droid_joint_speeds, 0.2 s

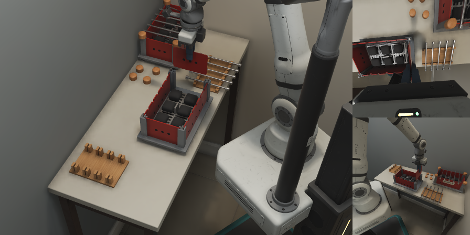R joints -7 17 119 0 44 -26, 494 50 203, 0 0 -100, 54 -84 0, 3. Torso joints 545. Base. Camera -520 819 1271, 56 -39 -73, -57 -82 0

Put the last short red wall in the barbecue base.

[0.00, 0.04, 0.02, 0.00, -0.06, 0.00, 1.00, 0.000, 0.000, 0.000, 0.00]
